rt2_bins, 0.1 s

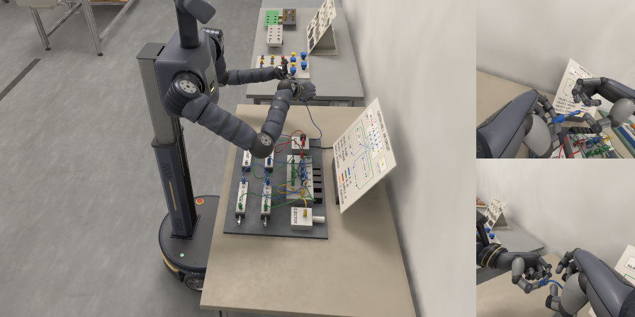R 487 199 244, -4 50 -86, 82 51 26, 11, tips 17 28 107, 18 66 107, 7 43 75, -10 41 66, -21 39 60. L 485 220 200, 9 -95 -30, -100 -9 1, 2, tips 18 -34 106, 18 -57 108, 6 -45 63, -10 -42 56, -22 -42 51. Base. Camera 508 -1379 1250, -16 73 -66, 98 17 -4

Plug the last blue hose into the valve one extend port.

0 128 130 126 129 123 138 225 128 128 128 128 128 128 128 128 128 128 128 128 128 128 128 128 128 128 128 128 128 255 128 128 128 128 128 128 128 128 128 128 128 128 128 128 128 128 128 128
